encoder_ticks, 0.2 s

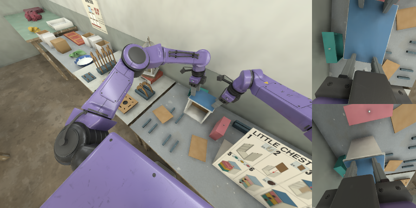R joints 103 19 69 68 91 83 -63, 607 -56 194, 3 20 -98, -99 14 0, 44. L joints 109 13 53 59 -22 -81 -43, 625 81 195, -2 -21 -98, -99 14 -1, 44. Torso joints 743. Base. Camera 111 40 689, 48 32 -81, 55 -83 0
3215,2262,2836,2821,3085,2994,1335,44,3286,2202,2656,2721,1797,1121,1556,44,743,0,0,2048

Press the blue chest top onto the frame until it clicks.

3205,2262,2836,2819,3083,2982,1337,44,3275,2198,2654,2713,1793,1129,1548,44,743,0,0,2048
